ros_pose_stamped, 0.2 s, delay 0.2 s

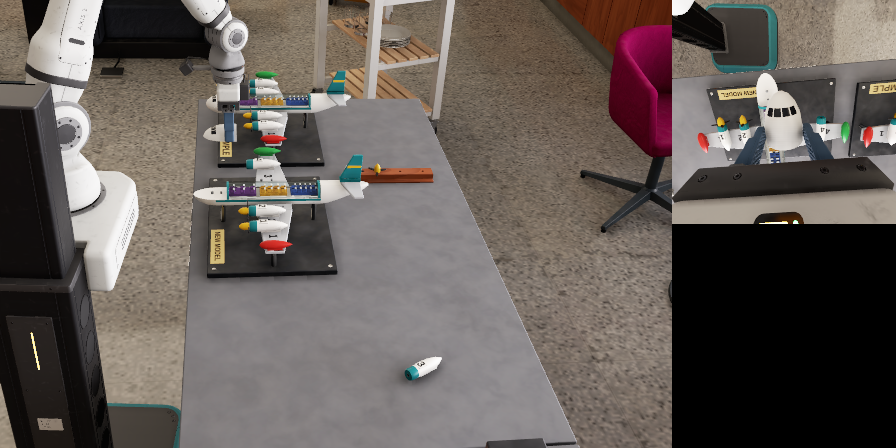R 312 -303 232, 0 0 -100, 99 11 0, 53. Base. Camera -1312 -479 1073, 83 -4 -55, -1 -100 5
pose: {position: {x: 0.3122, y: -0.3025, z: 0.2316}, orientation: {x: 0.668, y: 0.745, z: 0.000, w: 0.001}}
gripper: {position: 0.0526}
base: {forward: 0.0000, left: 0.0000, turn_left: 0.000}

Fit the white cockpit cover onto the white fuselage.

pose: {position: {x: 0.2750, y: -0.2766, z: 0.1857}, orientation: {x: 0.669, y: 0.744, z: 0.000, w: 0.002}}
gripper: {position: 0.0426}
base: {forward: 0.0003, left: 0.0000, turn_left: 0.000}
